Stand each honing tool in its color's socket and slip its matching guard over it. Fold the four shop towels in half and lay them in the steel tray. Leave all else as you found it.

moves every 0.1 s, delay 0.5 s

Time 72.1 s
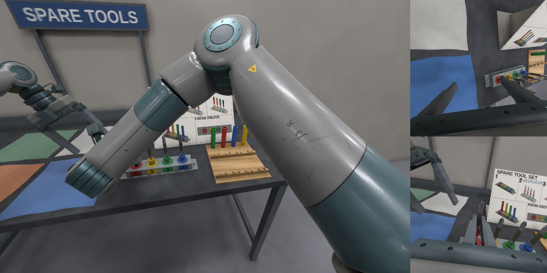C532 R434579369480535592598500522011e513505326 L397582371542590509588457519128e359525280 E489532

R501505498
R501505499
R501505499
R501505499
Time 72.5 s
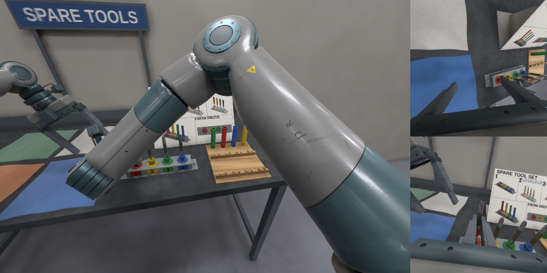C532 R434580369480534592598500522011e513506327 L397582371542590509588457519128e359525280 E489532

R501505499
R502505499
R502506500
R502506499
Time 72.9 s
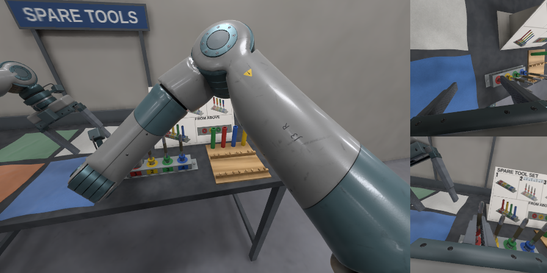C532 R434582368480534592598500522011e512507327 L397582371542590509588457519128e360525280 E489532

R501506499
R501505499
R501505499
R501505499e499510504
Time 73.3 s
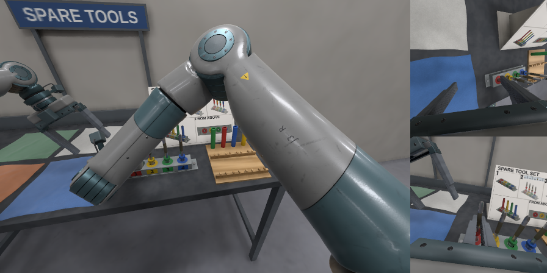C532 R434584368480534592598500522011e511508327 L397582371542590509588457519128e360525280 E489532

R501505499e500514507
R501505499e502517510
R501504499e502515509
hold
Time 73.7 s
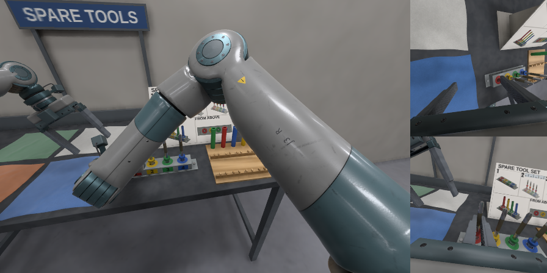C532 R434587368480534592598500522011e511510328 L397582371542590509588457519128e360525280 E489532

hold
hold
R501501500499500500513
R501500500499500500527
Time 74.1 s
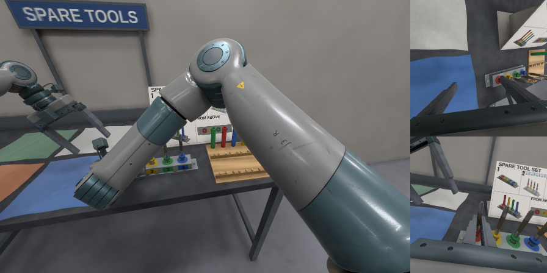C532 R434588368480534592598500522011e511513329 L397582371542590509588457519128e360525280 E489532

R502498500
hold
hold
hold
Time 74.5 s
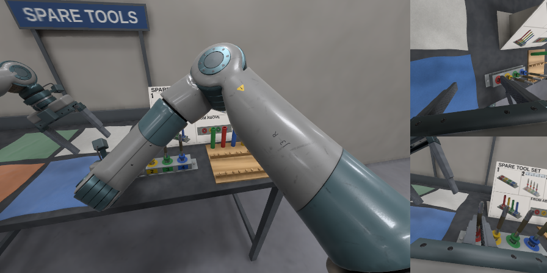C532 R434588368480534592598500522011e511515331 L397582371542590509588457519128e359525280 E489532

hold
R501498496
R502496492
R504493485
